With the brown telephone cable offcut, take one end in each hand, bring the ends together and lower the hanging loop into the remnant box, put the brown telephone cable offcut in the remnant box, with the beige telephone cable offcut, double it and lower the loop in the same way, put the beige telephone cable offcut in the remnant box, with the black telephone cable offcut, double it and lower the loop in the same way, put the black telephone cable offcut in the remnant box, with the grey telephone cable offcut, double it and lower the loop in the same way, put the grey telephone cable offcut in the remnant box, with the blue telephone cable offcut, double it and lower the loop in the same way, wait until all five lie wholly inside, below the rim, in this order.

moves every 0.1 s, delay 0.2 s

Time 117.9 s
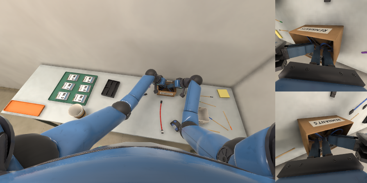C559 R564687373446577533416448484013e567645279 L555687375561578513425551543013e479628299

R501484500502497514500 L499485500497503485500
R502481500501499510512 L497482500497501490512
R503479498499501503500 L496478500497499497500
R505475496498503498519 L495474499497497503520
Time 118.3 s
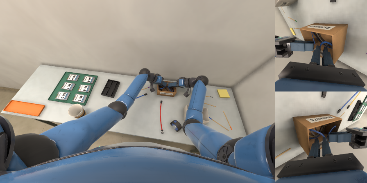C559 R565679373432566533427434481021e571643281 L554679375574567508437565542020e475630300

R507473493499504494500 L492473498498496507500
R508473486503504493503 L490473496496496507500
R508473477508503495500 L488473493494495505500
R509474472510503496500 L486474492493495504504
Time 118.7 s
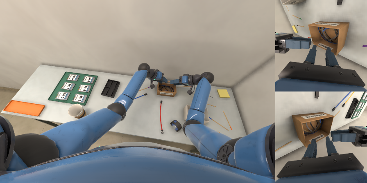C559 R568669370439570536421440484036e570644278 L551669374568573509430561536033e474631298

R509475471511503497500 L485475490492496503500
R507479475510502498500 L487478491493497503500
R505485482508501498500 L491485494495498502500
R503491490504500499503 L495491498497498501500
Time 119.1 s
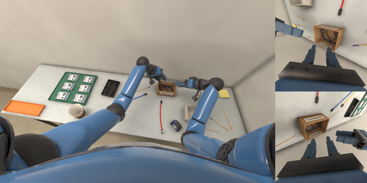C559 R572657357445566551417448479036e567649265 L545657370563577505424560524037e473632298

R501496497501500500500
L500500500
hold
hold
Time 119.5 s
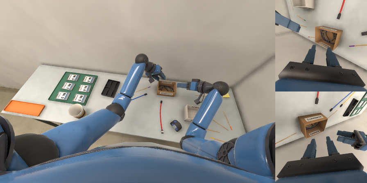C559 R572656355446566552417449478039e566650262 L544656370563578505423560522037e473632298

hold
hold
hold
hold
hold
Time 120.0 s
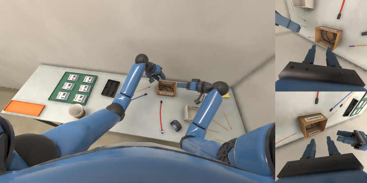C559 R572656355446566552417449478039e566650262 L544656370563578505423561522037e473632298

R500499499
hold
R500500499
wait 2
R497501494499500499500 L496501499501502502500
R494504487497500497500 L490503498502504504500
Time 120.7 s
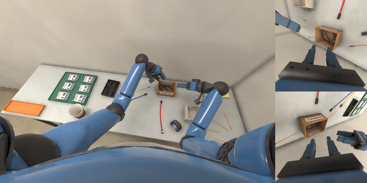C559 R572656355446566552417449478039e566650262 L544656370563578505423561522037e473632298

R490508476494500494500 L481507496504507507500
R485511465492500491500 L473511495507510510500
R480514456490500488500 L466514493508513513500
R478515451488501487497 L462515492507515515500
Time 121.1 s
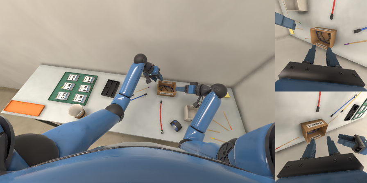C559 R568659345452574547413455482039e561651255 L536659368555584504421551534037e471633297

R478516449488501486500 L460516492506517515500
R478517449489501486500 L460517493506517515496
R478517449488500487500 L460516493506517516500
R478517450488500488496 L460516492505518516494
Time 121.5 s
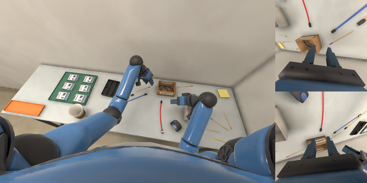C559 R558666323470589533405472490036e552652237 L519666365536593502423528557037e468636294

R478517453488501488500 L461516492504518515500
R478516457489501488500 L461517492504517515500
R479515461490500490500 L465515494504516513500
R481513466492500492500 L470513495502514511500
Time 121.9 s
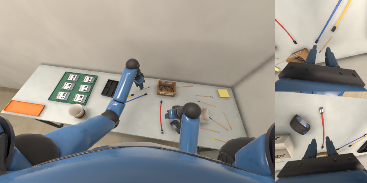C559 R548674302488598517401489495032e555648219 L502673362514599503438507578031e465639290

R487510475495500495500 L479510497501510508500
R492506484497500497500 L488506498501506506500
R496503492498500499500 L494502499
hold
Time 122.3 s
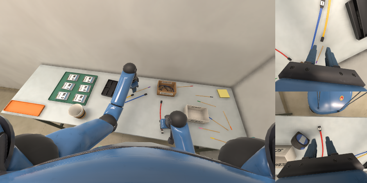C559 R542678291498600509400498496032e564646213 L492678360502600504451498587031e463641287

hold
hold
hold
hold
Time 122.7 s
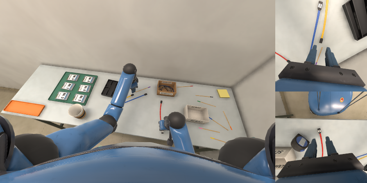C559 R542679290498600508400498495032e564646213 L491678360501600504451497587031e462642286

L500500499
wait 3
R501507499499500500500 L500507500
R501516498498500499500 L499516500499501500500
R502525496496500499500 L498526500498503501500
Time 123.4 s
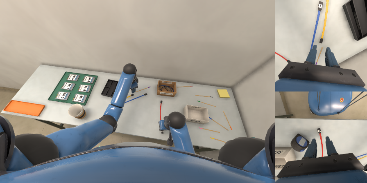C559 R542679290498600508400498495032e564645212 L491678360502600504451497587031e462642286

R503531494495500499500 L498532501498503501500
R503530495496500499500 L499531501498502501500
R502526496497500499500 L499526500499502500500
R501518498 L499518500500501500500
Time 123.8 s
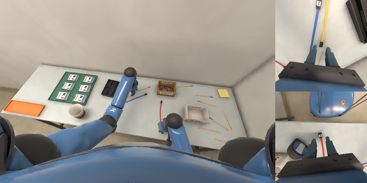C559 R543691288499600502400499496032e564645211 L490691360500600501454500589031e462642286

R500509499 L500510499
R500503499 L500503500
R500501500 L500501500
hold
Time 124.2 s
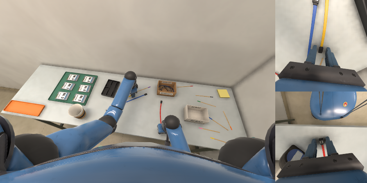C559 R543698287500600500400500496032e564645211 L490698360500600500455500589031e462642285

R500500500500500500468 L500499500500500500469
L500499500
hold
hold
hold
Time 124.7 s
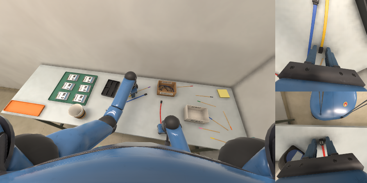C559 R543698287500600500400500496032e564645211 L490698360500600500455500589031e462642285

hold
hold
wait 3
R498493501501501500500
R495487503501502500500 L500500500
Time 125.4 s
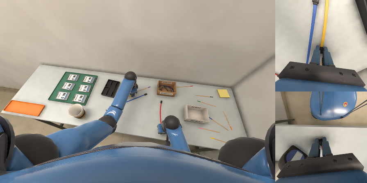C559 R543698287500600500400500496014e564645211 L490698360500600500455500589014e462642286

R487482505500506500500
R479481507500511500500
R472490508500514500500
R469502507500516500500
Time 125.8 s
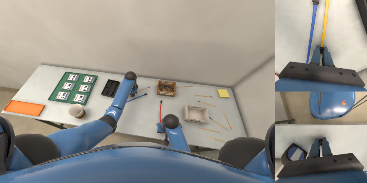C559 R538691290500600501400500505014e566646216 L490698360500600500455500589014e462642286

R472513505500515501500
R478519503500512501500 L500499500500501500500
R487516501499507501500 L500492498
R494509500500503501519 L501484495500502500500
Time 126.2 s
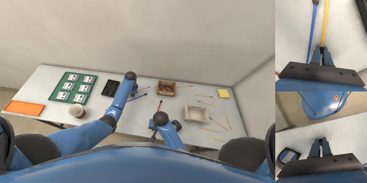C559 R527694292500600501403500525014e568649225 L490698360500600500455500589014e462642285

R498504500 L502475487500506500500
R500501500500500500500 L504468479501511500500
L506470471503515499500
L508476465505518498500
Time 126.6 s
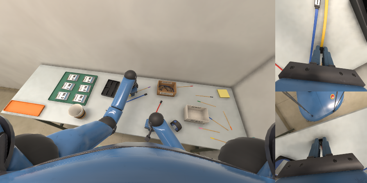C559 R524698292500600500404500529014e568649225 L491687355500600501464499593014e461644281

L510487460505522499500
R500499499 L511498457503524500500
R500494499 L510507457500524501500
R502486499 L509514459498523502500
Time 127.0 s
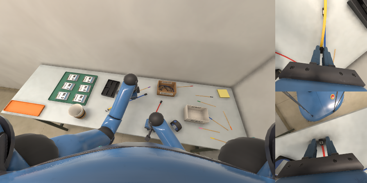C559 R525698292500600500404500529033e568649225 L495681338503600508495492600014e458649267

R506475498501499501500 L507521461496521502500
R511466496503498501506 L505525464495519503500
R517461496506497502500 L503527470496515503500
R520460502508497503514 L502525478498511502500
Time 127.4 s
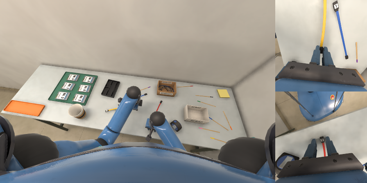C559 R527687291499600503404498528033e568648223 L498689321501600502528497596014e454651256

R516461525512496504500 L501518488499506500500
R513463549515496503516 L500510496499502500517
R525467559515496499500
R542471557514496495509 L500501501
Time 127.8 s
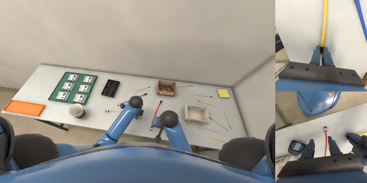C559 R534670302492598520403488521055e563649224 L499697315500600500538500593014e451652253

R561474547512497491500
R572477535510498489506
R562483520507498490500
R544489510504499492500 L500499500
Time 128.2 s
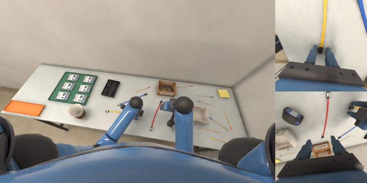C559 R558658321501593536401495514070e555652236 L499698315500600500538501593031e451652252

R522495504 L500495500
R507499502 L500489501501500499500
R501500500500501498500 L501480505502498498500
L504472510503495498500
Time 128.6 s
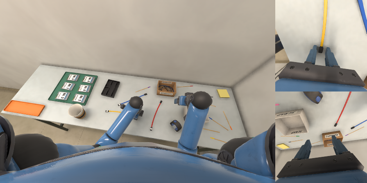C559 R570656324506592539401501513070e554652240 L499695315500600500538500593031e451652252

L509469521504490496500
L513470532505485495500
L517477542503480497500
R500500501 L519486549499477499500
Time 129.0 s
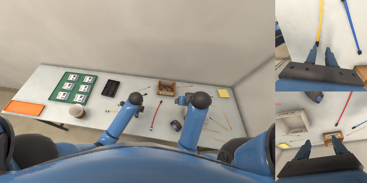C559 R570655324508592540401503514070e554652240 L502684322505600506527493596031e456651259

L521494553496475501500
L522499554495474502500
L520499549495476502500
L516498541496480502500
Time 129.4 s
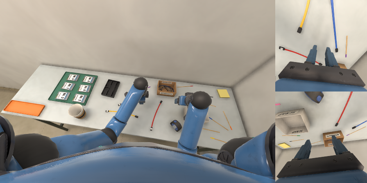C559 R570655324508592539401503514070e554652240 L511679344503600505491496599031e469643280

L511497529498486501500
L507497517500492500500
L503499508501496500500
hold
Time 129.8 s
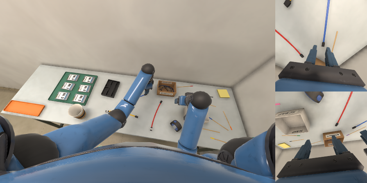C559 R570656324508592539401503514070e554652239 L517678360500600499464501593031e476634293

hold
hold
L500508500
L500517500
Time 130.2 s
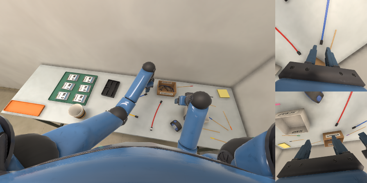C559 R570656324508592539401503514070e554652240 L517678361500600500463500593031e476633294

L500526501
L500531501500500499500
L500531501
L500526501
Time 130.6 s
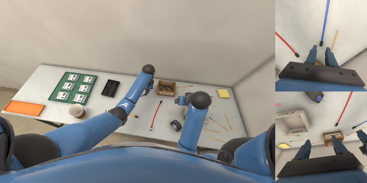C559 R570656324508592539401503514070e554652240 L517687361500600500463500593031e476634293

L500517500
L500509500
L500504500
hold
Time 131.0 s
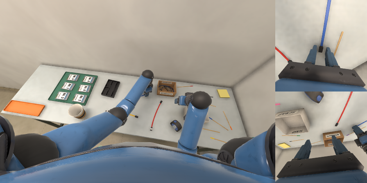C559 R570656324508592539401503514070e554652240 L517697361500600500463500593031e476634294

hold
L500500500500500500470
hold
hold
hold
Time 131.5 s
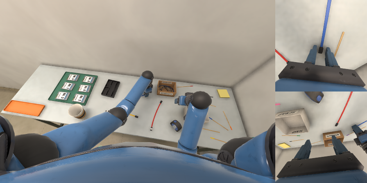C559 R570656324508592539401503514070e554652240 L517698362500600500463500593028e476634294

hold
hold
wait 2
L500491497
L499482494500502501500
